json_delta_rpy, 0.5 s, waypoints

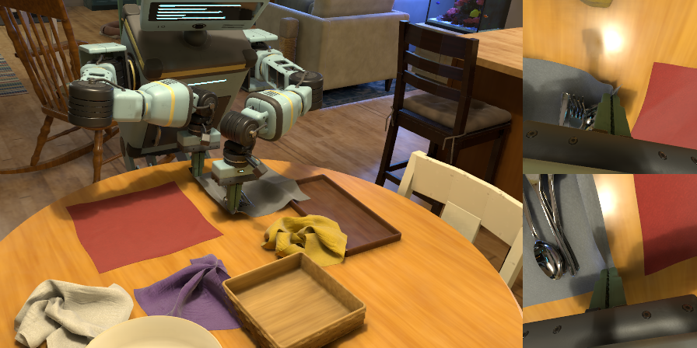R 338 -82 32, 1 -6 -100, 0 -100 6, 2. L 546 -77 35, 0 -6 -100, -1 -100 6, 2. Base. Camera 1531 -611 717, -75 47 -47, 51 86 5

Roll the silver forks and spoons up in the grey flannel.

{"right": {"position": {"x": -0.2, "y": 23.3, "z": 22.0}, "rotation": {"roll": -7.9, "pitch": 0.2, "yaw": -0.1}, "grip": 0.03}, "left": {"position": {"x": 0.5, "y": 20.6, "z": 22.0}, "rotation": {"roll": -8.3, "pitch": -0.2, "yaw": 0.0}}, "base": {"forward": 0.0, "left": 0.1, "turn_left": 0.0}}
